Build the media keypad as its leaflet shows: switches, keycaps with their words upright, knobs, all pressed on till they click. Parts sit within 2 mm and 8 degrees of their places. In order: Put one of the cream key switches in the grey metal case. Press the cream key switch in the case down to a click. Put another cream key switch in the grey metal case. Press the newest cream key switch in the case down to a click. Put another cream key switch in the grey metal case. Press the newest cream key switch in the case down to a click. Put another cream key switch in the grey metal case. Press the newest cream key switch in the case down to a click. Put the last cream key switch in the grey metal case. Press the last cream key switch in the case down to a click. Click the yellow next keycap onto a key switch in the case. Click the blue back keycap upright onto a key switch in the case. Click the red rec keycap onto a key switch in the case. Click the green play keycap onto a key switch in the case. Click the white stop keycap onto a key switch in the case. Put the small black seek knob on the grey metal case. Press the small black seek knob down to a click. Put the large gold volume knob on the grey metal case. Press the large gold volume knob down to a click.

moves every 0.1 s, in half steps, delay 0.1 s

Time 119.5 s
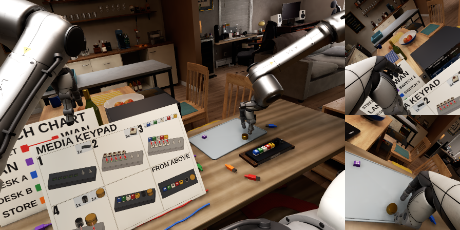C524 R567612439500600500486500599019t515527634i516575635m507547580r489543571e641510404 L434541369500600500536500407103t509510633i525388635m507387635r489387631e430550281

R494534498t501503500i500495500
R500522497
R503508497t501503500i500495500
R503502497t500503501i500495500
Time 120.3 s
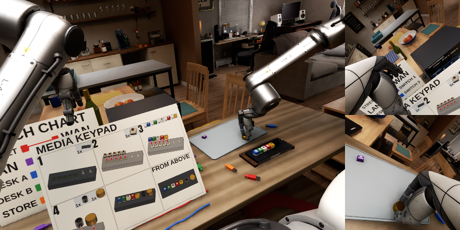C524 R566618439500600500486500599013t515530635i516569636m507548580r489543571e637513407 L434542370500600500536500407103t509510633i525388635m507387635r489387631e430550281

Rt501509498
Rt500509498i501492498m500500497r500500497
R503494500t500509498m500500497r500500497
R503474500t500509498m500500497r500500497
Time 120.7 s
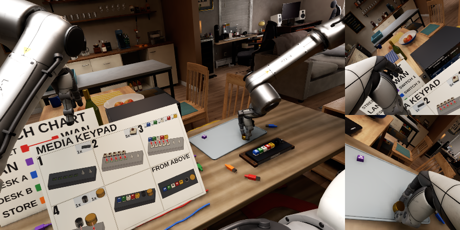C524 R566619439500600500486500599011t515530634i517568635m507548577r489543568e637514407 L434542370500600500536500407103t509510633i525388635m507387635r489387631e430550281

R510452495t501509498m500500497r500500497
R539440478502492501500t500509498m500500497r500501497
R572442458500484500500e596468461
R598454446500478500500t500508498m500500497r500501497e624476452
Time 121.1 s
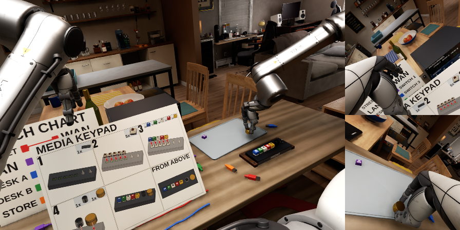C524 R569610437500600500484500599011t515530634i516568635m507548573r489544564e644509403 L433542370500600500535500407103t509510633i525388635m507387635r489387631e430550281

R607466441500474500500e640494445
R600482443497474500500t500508498m500500497r500501498e643524451
R585496452498478499500e626546462
R554516470498486499500t500508498m500501498r500502499
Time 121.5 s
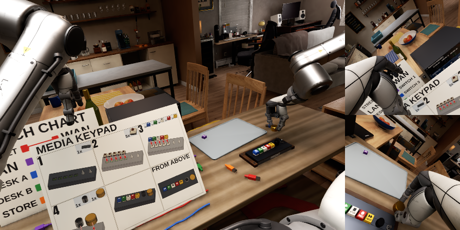C524 R592603424499600501465499594012t515530634i516568635m507548570r489545561e673508392 L434541369500600500536500407103t509510633i525388635m507387635r489387631e430550281

R524530487
R505524497
Rt500508498
Rt500508498
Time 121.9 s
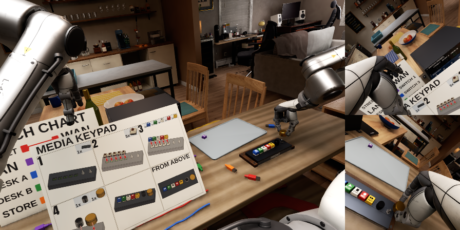C524 R596607422500600500461500592012t515530634i516568635m507549568r489547560e682514391 L434542370500600500536500407103t509510633i525388635m507387635r489387631e430549281

Rt500508498
R501500496t500508498
R496504489t500508498
R491508482t500508498
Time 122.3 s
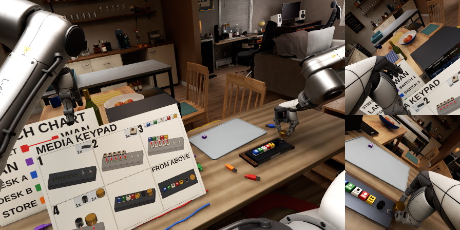C524 R596608421500600500462500592012t515530634i516568635m507549568r489547560e682514391 L434541370500600500536500407103t509510633i525388635m507387635r489387631e430549281

R493508484t500508498
R499506492t500508498
R503504497t500508498
R503504500t500508498
